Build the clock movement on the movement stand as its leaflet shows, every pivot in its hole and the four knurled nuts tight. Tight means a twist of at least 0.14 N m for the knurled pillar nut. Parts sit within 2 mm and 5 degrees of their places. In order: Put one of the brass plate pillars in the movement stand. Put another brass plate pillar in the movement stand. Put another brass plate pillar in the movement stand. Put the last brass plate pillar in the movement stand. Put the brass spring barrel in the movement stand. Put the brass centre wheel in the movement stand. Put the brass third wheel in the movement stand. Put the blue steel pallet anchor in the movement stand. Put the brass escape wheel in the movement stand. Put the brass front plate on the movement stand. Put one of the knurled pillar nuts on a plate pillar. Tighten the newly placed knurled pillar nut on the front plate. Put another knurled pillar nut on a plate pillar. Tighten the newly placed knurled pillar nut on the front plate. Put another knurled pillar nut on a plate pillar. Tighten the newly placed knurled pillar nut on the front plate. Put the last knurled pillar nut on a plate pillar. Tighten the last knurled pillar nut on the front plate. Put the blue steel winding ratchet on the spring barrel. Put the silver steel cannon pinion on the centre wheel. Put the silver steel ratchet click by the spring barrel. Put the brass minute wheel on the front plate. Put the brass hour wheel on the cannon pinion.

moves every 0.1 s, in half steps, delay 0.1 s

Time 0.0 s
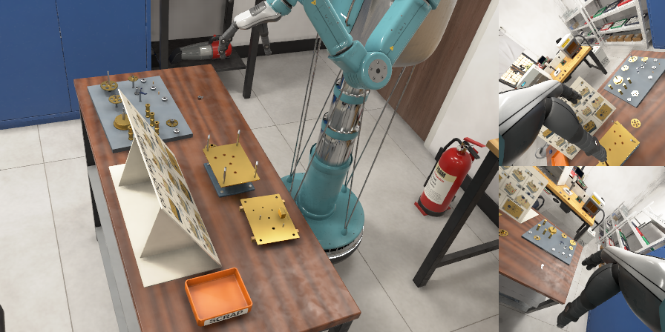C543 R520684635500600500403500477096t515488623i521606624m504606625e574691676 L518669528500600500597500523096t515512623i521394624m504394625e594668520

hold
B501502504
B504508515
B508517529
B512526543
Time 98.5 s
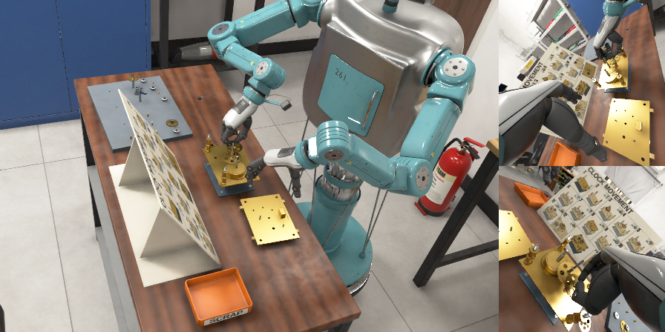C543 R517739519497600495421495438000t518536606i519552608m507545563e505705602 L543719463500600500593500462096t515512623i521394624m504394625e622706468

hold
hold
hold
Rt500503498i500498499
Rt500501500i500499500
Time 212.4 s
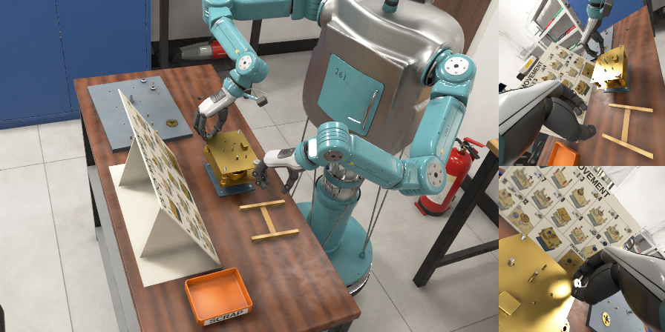C543 R500734522495600498410495457015t513531624i524563626m505559624e497678602 L543719462500600500593500462033t516477624i521429626m504429626e627701463

Rm500504500
Rt500500499
Rt501501500i500501500
R501500502500486500500m501501501
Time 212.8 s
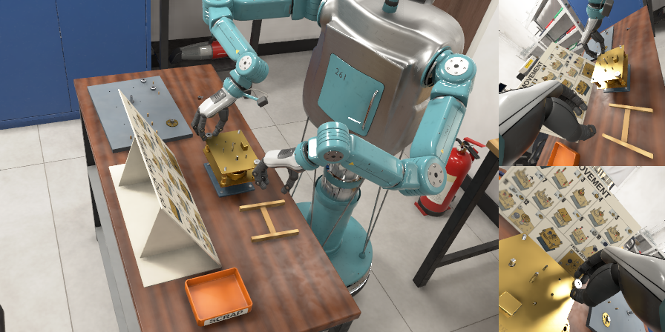C543 R500734522495600498410495456020t514529624i524565626m505563624e497678602 L543719462500600500593500462033t516477624i521429626m504429626e627701463

R499500503500466500500m501502501
R498500501500440500500i500500499
R498500501500418500500i500499499e495482571
R499500503499406498500
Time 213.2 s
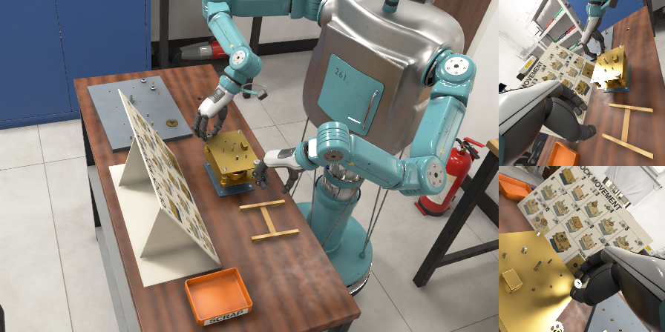C543 R500734522496600497434495425021t515529624i524565625m506565625e496676612 L543719462500600500593500462033t516477624i521429626m504429626e627701463

R499502503501402497500
R498500501499410498500e500474532
R496498500497422499500
R496498500497432499500
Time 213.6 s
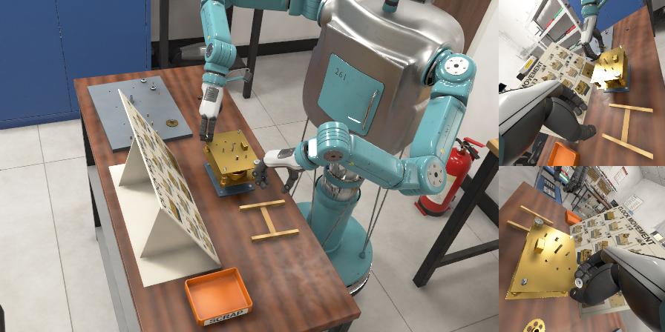C543 R500734523499600496492496400021t515529624i524565625m506565625e496671619 L543719462500600500593500463033t516477624i521429626m504429626e627701463

R497500499500434500500
R499500498500430500500e500532478
R499500498500426500500
R498500501499418498500
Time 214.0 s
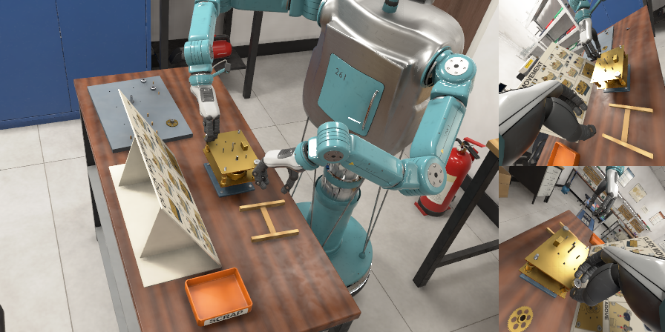C543 R499734523502600496541496409021t515529624i524565625m506565625e496676615 L543719462500600500593500462033t516477624i521429626m504429626e627701463

R499500498500408500500
R501500497500402500500
R500500496500402500500
R499502498500402500500
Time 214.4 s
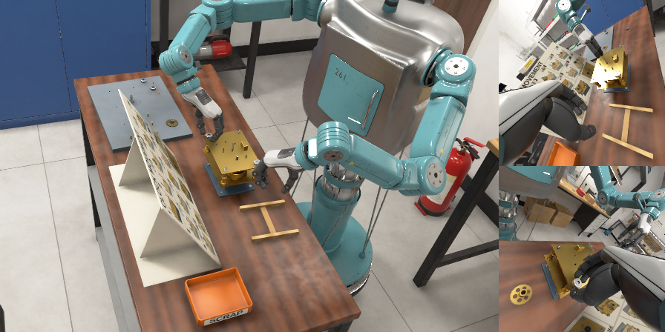C543 R499734522505600497590494456021t515529624i524565625m506565625e499681596 L543719462500600500593500463033t516477624i521429626m504429626e627701463

R499502498501404502500t500502500i500498500m500498500e544486374
R501500497501422502500t500504500i500496500m500495500
R499498498502444504500i500496500
R499500503503468503500t500504500i500496500m500495500
